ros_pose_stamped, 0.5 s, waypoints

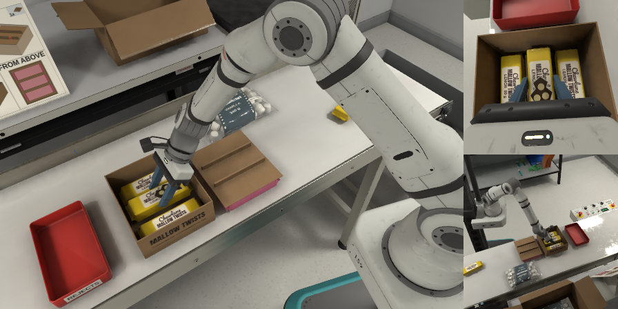R 553 -352 59, 55 16 -82, 26 -96 -1, 51. Base. Camera 485 198 784, -15 -64 -75, -96 28 -5
pose: {position: {x: 0.5530, y: -0.3519, z: 0.0586}, orientation: {x: -0.946, y: -0.126, z: -0.296, w: 0.044}}
gripper: {position: 0.0515}
base: {forward: 0.0000, left: 0.0000, turn_left: 0.000}

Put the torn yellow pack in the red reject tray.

pose: {position: {x: 0.5938, y: -0.3576, z: 0.1570}, orientation: {x: -0.943, y: -0.077, z: -0.323, w: -0.002}}
gripper: {position: 0.0481}
